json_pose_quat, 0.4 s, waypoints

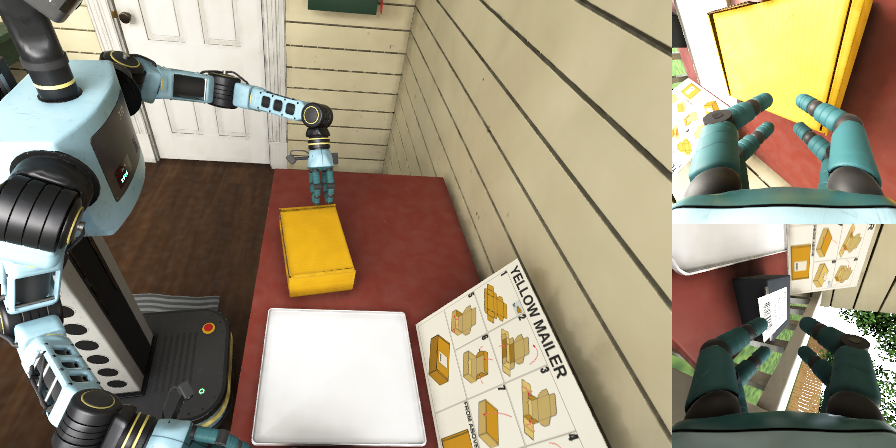R 337 -524 912, 89 -26 -37, 36 -11 93, 32, tips 18 -24 131, 19 24 131, -19 24 131, -19 -24 131. L 545 89 919, 3 -57 -82, -5 82 -57, 23, tips 18 20 131, 19 -19 131, -19 -19 131, -19 19 131. Base. Camera 419 -695 1594, 15 70 -69, 99 -14 8
{"right": {"position": [0.337, -0.524, 0.912], "rotation": [0.447, 0.666, 0.494, 0.336], "gripper": 0.032, "thumb": [0.018, -0.024, 0.131], "index": [0.019, 0.024, 0.131], "middle": [-0.019, 0.024, 0.131], "ring": [-0.019, -0.024, 0.131]}, "left": {"position": [0.545, 0.089, 0.919], "rotation": [0.009, -0.029, 0.953, -0.301], "gripper": 0.023, "thumb": [0.018, 0.020, 0.131], "index": [0.019, -0.019, 0.131], "middle": [-0.019, -0.019, 0.131], "ring": [-0.019, 0.019, 0.131]}, "base": [0.000, 0.000, 0.000]}

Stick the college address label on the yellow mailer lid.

{"right": {"position": [0.338, -0.526, 0.891], "rotation": [0.478, 0.641, 0.482, 0.359], "gripper": 0.030, "thumb": [0.018, -0.023, 0.131], "index": [0.019, 0.022, 0.131], "middle": [-0.019, 0.023, 0.131], "ring": [-0.019, -0.023, 0.131]}, "left": {"rotation": [0.011, -0.028, 0.953, -0.302], "index": [0.019, -0.020, 0.131], "middle": [-0.019, -0.020, 0.131], "ring": [-0.019, 0.020, 0.131]}, "base": [-0.001, 0.000, 0.001]}
